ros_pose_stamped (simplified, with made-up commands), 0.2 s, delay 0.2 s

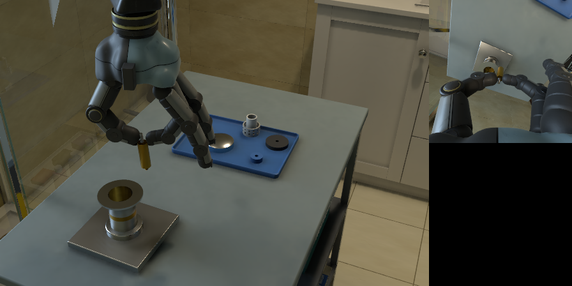R 732 223 1013, 1 1 -100, -89 -46 -2, 8, tips 0 -18 158, 30 95 176, 0 13 160, -30 95 176. Camera 289 726 1462, 44 -70 -57, -85 -53 0
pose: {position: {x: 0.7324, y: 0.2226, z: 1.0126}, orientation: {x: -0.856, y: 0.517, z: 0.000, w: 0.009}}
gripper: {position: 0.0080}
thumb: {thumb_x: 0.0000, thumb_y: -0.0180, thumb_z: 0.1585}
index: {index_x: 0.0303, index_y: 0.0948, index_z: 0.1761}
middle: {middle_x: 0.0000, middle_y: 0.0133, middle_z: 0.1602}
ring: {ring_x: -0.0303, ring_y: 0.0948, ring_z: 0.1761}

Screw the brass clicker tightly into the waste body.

pose: {position: {x: 0.7437, y: 0.2630, z: 1.0009}, orientation: {x: -0.874, y: 0.485, z: -0.005, w: 0.010}}
gripper: {position: 0.0000}
thumb: {thumb_x: 0.0000, thumb_y: -0.0104, thumb_z: 0.1535}
index: {index_x: 0.0303, index_y: 0.0957, index_z: 0.1760}
middle: {middle_x: 0.0000, middle_y: 0.0022, middle_z: 0.1539}
ring: {ring_x: -0.0303, ring_y: 0.0957, ring_z: 0.1760}
